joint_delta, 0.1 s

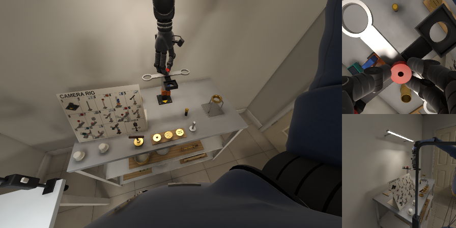R joints 130 31 -114 114 -74 28 34, 680 -120 334, 2 -1 -100, -72 69 -2, 19, tips 0 -21 176, 15 21 177, -15 20 177. Torso joints 631. Base. Camera 130 -22 660, 61 -13 -78, -22 -98 0

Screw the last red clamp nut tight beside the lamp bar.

R489501516500482496739485t500525488i500482493m500480493
